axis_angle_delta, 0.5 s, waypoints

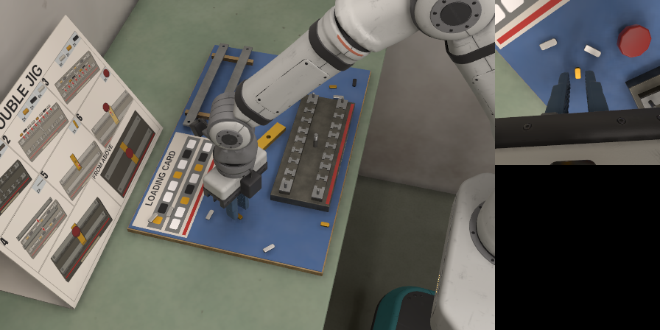R 538 113 43, 1 0 -100, -37 -93 -1, 18. Camera 269 738 991, 23 -59 -77, -94 -33 -3

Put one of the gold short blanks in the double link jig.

position: 0.0 0.0 -2.1; rotation: -0.04 0.01 -1.00 2.4
